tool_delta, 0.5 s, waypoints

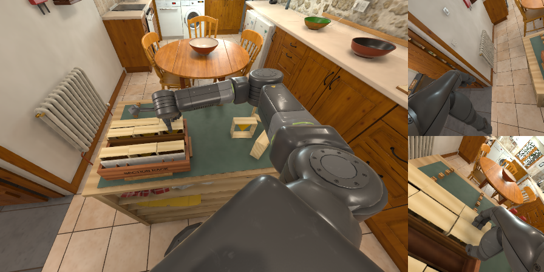R -147 466 449, -2 100 1, -15 -2 99, 41, tips 15 17 124, 24 73 125, 6 73 125, -10 41 58, -21 37 57. L -624 74 29, 1 100 0, 61 0 -79, 96, tips 15 12 123, 21 -106 124, 4 -106 125, -13 -107 122, -28 -104 102. Base. Head -38 50. Camera 604, 0 77 64, 100 0 0

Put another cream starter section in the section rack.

R500500501500500500504t500498500i500502500m500502500r500500500l500501499 L500500500 B500500500 E499500
